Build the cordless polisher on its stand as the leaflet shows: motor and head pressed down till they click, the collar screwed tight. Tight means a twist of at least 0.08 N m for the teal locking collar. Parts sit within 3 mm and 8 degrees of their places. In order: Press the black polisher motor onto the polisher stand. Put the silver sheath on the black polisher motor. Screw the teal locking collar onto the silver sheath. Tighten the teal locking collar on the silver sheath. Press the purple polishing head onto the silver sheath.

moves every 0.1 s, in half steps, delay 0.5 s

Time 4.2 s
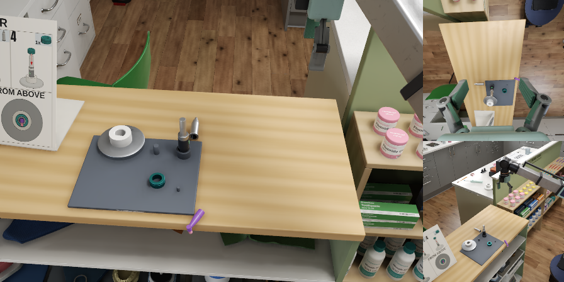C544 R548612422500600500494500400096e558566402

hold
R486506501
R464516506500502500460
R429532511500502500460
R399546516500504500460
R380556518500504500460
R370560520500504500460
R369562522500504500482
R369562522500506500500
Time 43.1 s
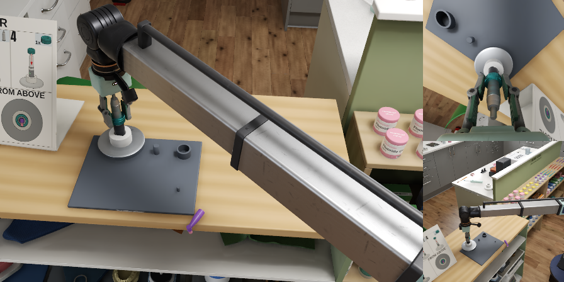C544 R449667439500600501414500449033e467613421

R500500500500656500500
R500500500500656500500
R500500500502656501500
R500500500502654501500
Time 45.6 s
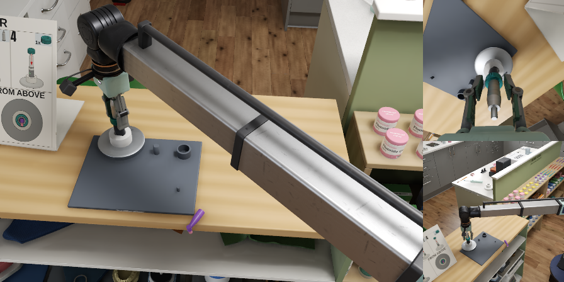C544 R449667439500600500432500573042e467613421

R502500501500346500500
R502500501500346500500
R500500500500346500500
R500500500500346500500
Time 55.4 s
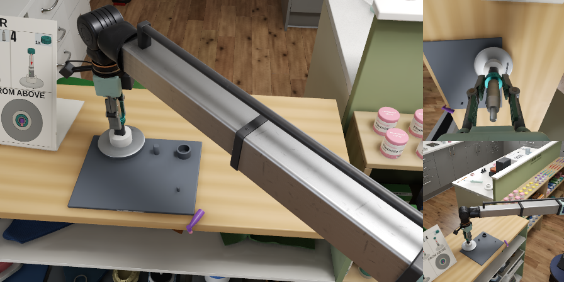C544 R449668439500600500509500600034e467613422

hold
hold
hold
hold
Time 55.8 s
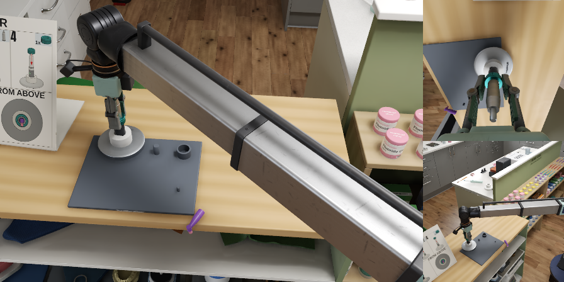C544 R449668439500600500511500599033e467613422

R500476500
R500450500
R500422500
R501406498503496500500
R508388491507486498500
R517378476511476496500
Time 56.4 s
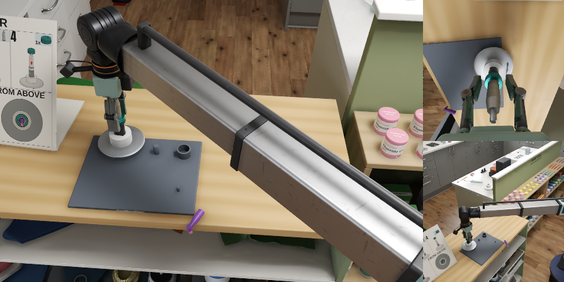C544 R449668439500600500510500599049e467613422

R534384453515468494500
R549406431516462493474
R565444408518458491500
R576478394519454490500
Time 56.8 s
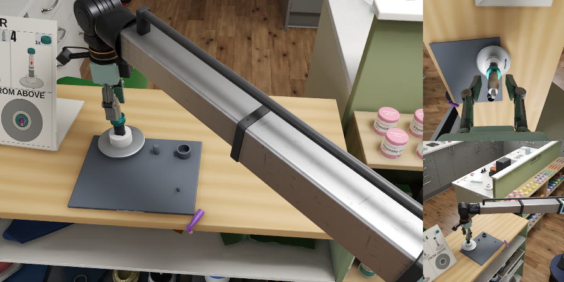C544 R449658439500600500510500599049e467604422

R581514388520452485500
R580536387521450484500
R577556390521450481500
R576566394519448480500
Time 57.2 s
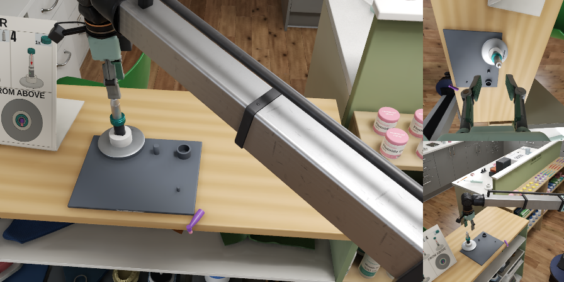C544 R453639433502600508494492600049e470587412

R574576397521450478500
R571582400519450477500
R568588404517454476500
R566592407516456477500
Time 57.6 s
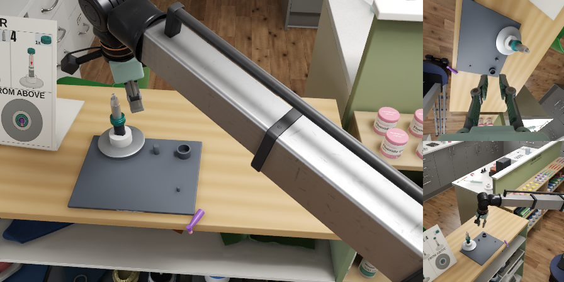C544 R466638415505598520467482593023e482588388

R562598414513462477500
R557602420512464479500
R544594440510472482500
R529582459509480486500
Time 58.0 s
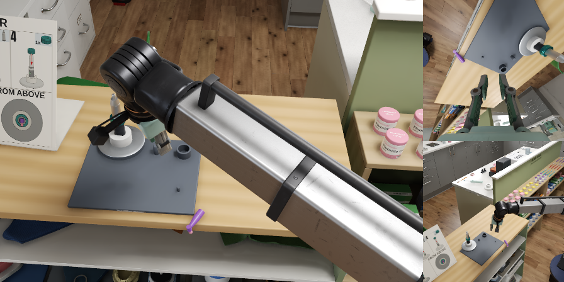C544 R479650398508594534439478576023e494601364

R515552479505488491500
R505528491
hold
hold
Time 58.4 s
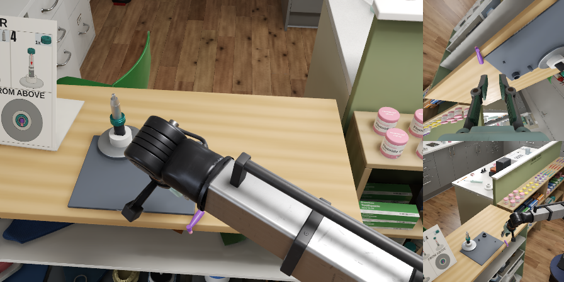C544 R490666383511589544420481557023e504618345

R500500500
hold
hold
R502516510499504504500
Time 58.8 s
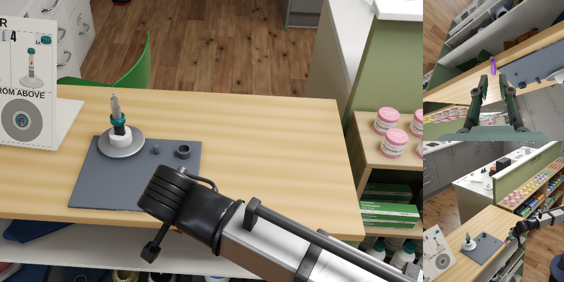C544 R493677378512586549414485549023e508628337

R503530518496506507500
R505542525
R507542523499504504500
R506536521
R505530517
R503520513500500500500
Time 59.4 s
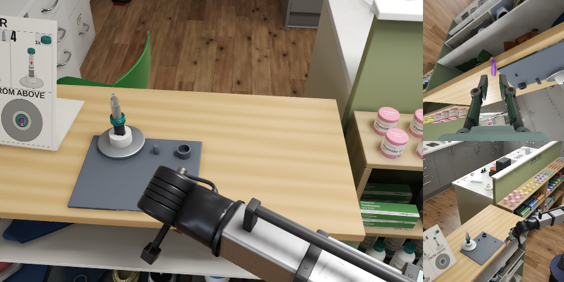C544 R493677378512586549414485549023e508629338

R502514507
R502508504
R500506503
hold
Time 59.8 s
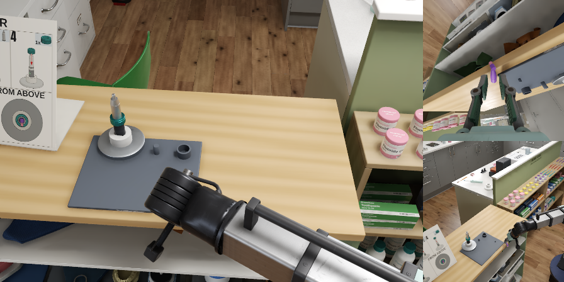C544 R494684382511587547416482552023e509634342

hold
hold
R500502500
R500502500500500500477
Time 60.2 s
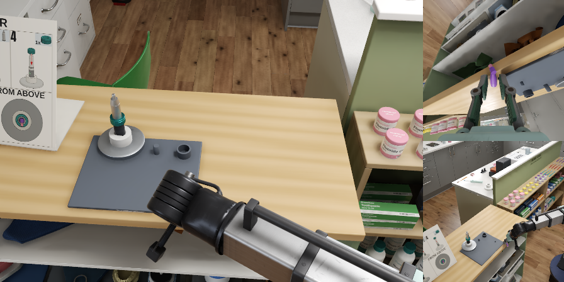C544 R495687384511587548416482552023e510637343

hold
hold
R499502502
hold
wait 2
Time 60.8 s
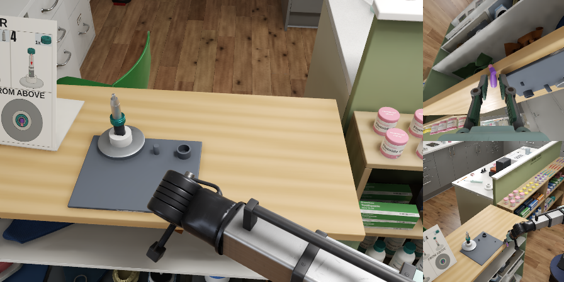C544 R495687384511587547416483552023e509637343

hold
R500480503501494496500
R496456507500484490500
R482432522502462473500
R464420541501440454500
R448424558501420436500
R439428569501410423500
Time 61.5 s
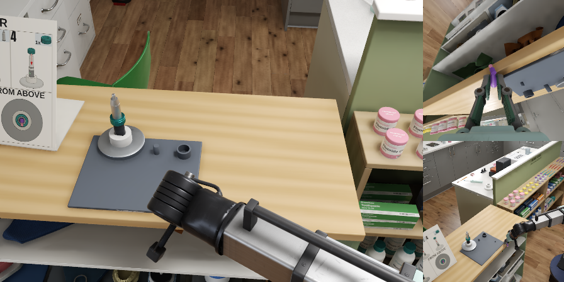C544 R495687384511587548416483552013e509637343

R437436570499406416500
R439440569497404412500
R441444566493406407500
R442446564490410404500
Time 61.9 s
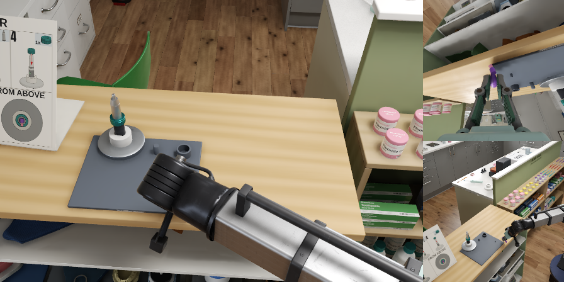C544 R492677388514585551405497530013e506630345

R442450564487414402500
R444450565486416401500
R444452565483420398500
R442452564482422395500
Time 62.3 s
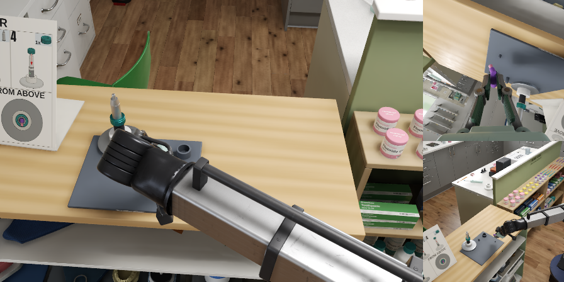C544 R481666399522577560412543478013e491624351

R440450564479428393500
R438450566478430391500
R437448570475436389500
R434450575473440388500
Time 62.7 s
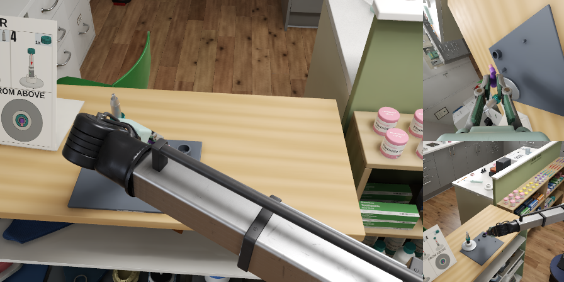C544 R472657410530566569468575442013e477621357

R432454576474448393500
R433464572478456404500
R449486556483468426500
R467508535488478449500
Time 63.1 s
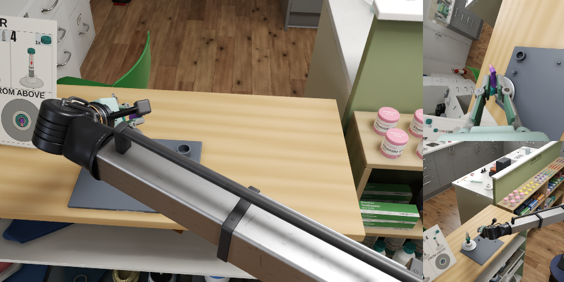C544 R462649421537553576540565435013e464620364

R485516516493488471500
R495512506496494486500
hold
hold
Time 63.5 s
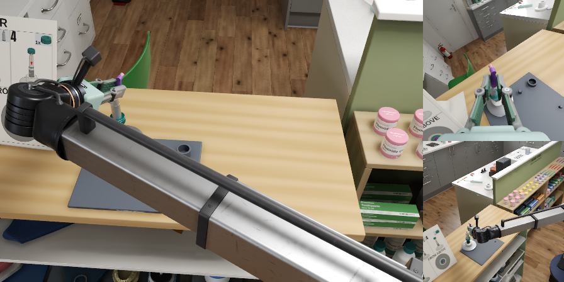C544 R450642433542541581583518448013e450620373

hold
hold
hold
R500504500
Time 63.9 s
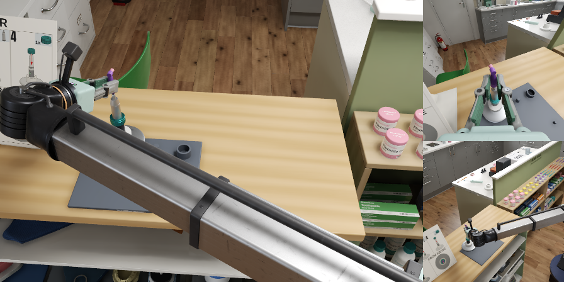C544 R447643436543537583589500454013e444623376

R500508500502500501500
R500510500
R500510500
R500510500
R500512500
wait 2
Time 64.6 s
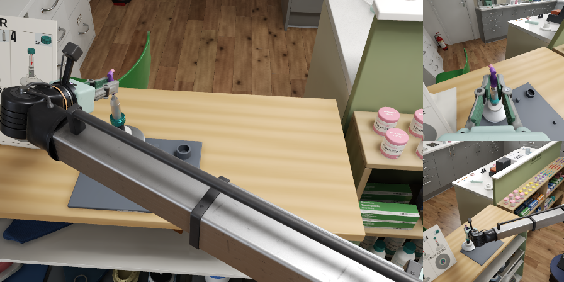C544 R447644436543537583589500454013e445624377

hold
hold
R499510502
R500518503
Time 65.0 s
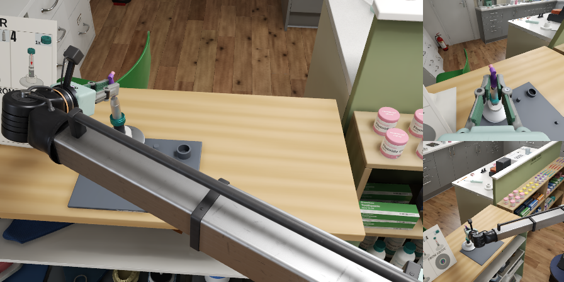C544 R447645436543536583589501454013e445626376

R500524503
R502526504
R502524504
hold
R500516503
